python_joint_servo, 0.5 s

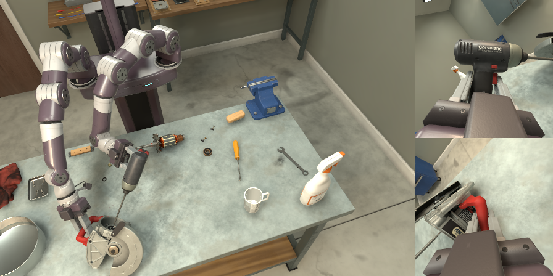R joints 14 49 50 34 48 19 -31, 673 -283 967, 59 11 -80, -31 -88 -35, 22. L joints -49 64 20 67 83 -89 -78, 556 -40 1101, 83 56 4, 39 -52 -76, 51. Torso joints 838. Base. Camera 1210 42 2007, -60 16 -78, 30 95 -3
right.servo_j([0.239, 0.854, 0.869, 0.595, 0.844, 0.333, -0.536])
right.gripper.move(0.022)
left.servo_j([-0.852, 1.121, 0.343, 1.161, 1.442, -1.546, -1.369])
left.gripper.move(0.051)
torso.move(0.838)
base.move(0.000, 0.000, 0.000)

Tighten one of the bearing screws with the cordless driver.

right.servo_j([0.239, 0.854, 0.870, 0.593, 0.848, 0.330, -0.536])
right.gripper.move(0.000)
left.servo_j([-0.853, 1.121, 0.343, 1.161, 1.439, -1.552, -1.364])
left.gripper.move(0.042)
